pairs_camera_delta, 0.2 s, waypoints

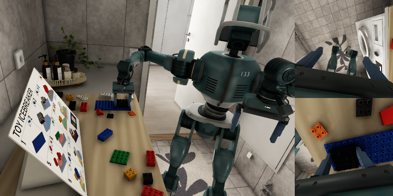R -137 31 1063, -12 88 46, -98 -2 -21, 62. L 335 111 621, -12 88 45, -94 -24 23, 110. Base. Camera 562, 12 -88 -45

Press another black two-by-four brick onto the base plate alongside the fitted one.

R: rotation rx=+0.6 ry=+0.0 rz=-0.7 grip=+9 | L: position x=-1 y=-1 z=-1 rotation rx=+0.0 ry=+0.0 rz=-0.1 | base forward=+0 left=+0 turn_left=+0.0
